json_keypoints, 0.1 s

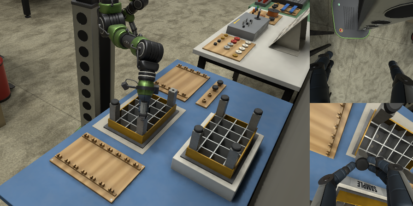R 412 -524 145, -3 4 -100, -35 94 5, 27, tips 0 -22 145, 12 21 147, -12 22 147. L -49 223 78, -10 0 -99, -99 5 10, 126, tips 0 75 145, 12 -74 147, -12 -74 147. Base. Camera 719 -1307 822, -26 76 -60, 92 39 9
{"right": {"points": [415.5, -529.7, 265.1, 420.3, -546.2, 144.1, 404.1, -502.7, 146.5], "thumb": [0.0, -21.7, 145.0], "index": [11.5, 21.5, 146.6], "middle": [-11.5, 22.4, 146.9]}, "left": {"points": [-36.5, 222.6, 197.4, -121.4, 226.9, 85.5, 23.7, 218.9, 70.5], "thumb": [0.0, 75.2, 145.4], "index": [11.5, -74.1, 146.5], "middle": [-11.5, -74.1, 146.5]}, "base": [0.0, 0.0, 0.000]}

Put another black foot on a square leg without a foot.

{"right": {"points": [412.8, -525.6, 278.2, 421.8, -550.4, 158.2, 403.1, -500.3, 158.3], "thumb": [0.0, -26.2, 145.0], "index": [11.5, 26.5, 146.6], "middle": [-11.5, 26.9, 146.9]}, "left": {"points": [-36.5, 222.8, 197.4, -121.4, 226.8, 85.5, 23.7, 218.8, 70.6]}, "base": [0.1, -0.1, 0.000]}
